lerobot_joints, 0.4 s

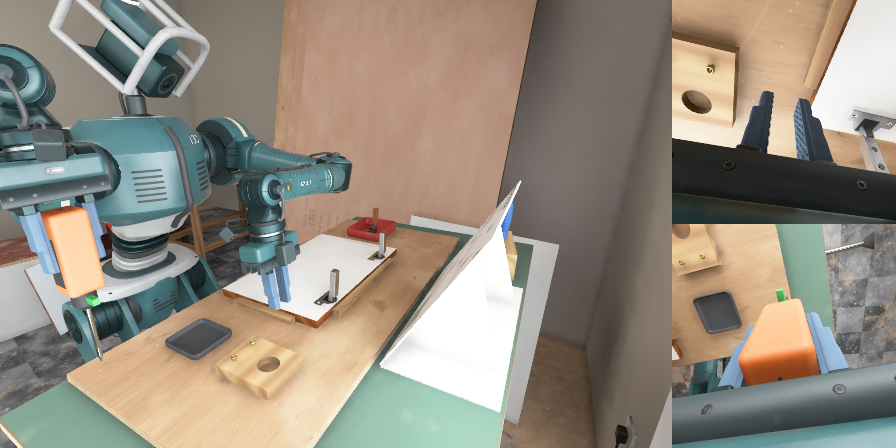R joints 109 76 -76 132 110 -107 60, 312 -290 254, 13 0 -99, -1 -100 0, 42. L joints 81 13 -85 102 74 -94 87, 412 -23 84, 14 -1 -99, 0 100 -1, 21. Torso joints 359. Base. Camera 805 -474 430, -48 82 -32, 86 51 -1
{"right_j1.pos": 109.5, "right_j2.pos": 76.0, "right_j3.pos": -76.5, "right_j4.pos": 132.0, "right_j5.pos": 109.8, "right_j6.pos": -106.5, "right_j7.pos": 59.5, "right_grip.pos": 38, "left_j1.pos": 81.2, "left_j2.pos": 12.9, "left_j3.pos": -85.0, "left_j4.pos": 101.8, "left_j5.pos": 74.1, "left_j6.pos": -93.6, "left_j7.pos": 87.4, "left_grip.pos": 20, "t1.pos": 358.8, "forward.pos": 0.0, "left.pos": 0.0, "turn_left.pos": 0.0}

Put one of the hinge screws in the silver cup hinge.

{"right_j1.pos": 109.8, "right_j2.pos": 75.8, "right_j3.pos": -76.2, "right_j4.pos": 131.8, "right_j5.pos": 110.3, "right_j6.pos": -106.9, "right_j7.pos": 59.7, "right_grip.pos": 29, "left_j1.pos": 82.0, "left_j2.pos": -0.8, "left_j3.pos": -86.6, "left_j4.pos": 89.2, "left_j5.pos": 73.6, "left_j6.pos": -92.2, "left_j7.pos": 89.0, "left_grip.pos": 20, "t1.pos": 356.8, "forward.pos": 0.0, "left.pos": -0.1, "turn_left.pos": 0.0}
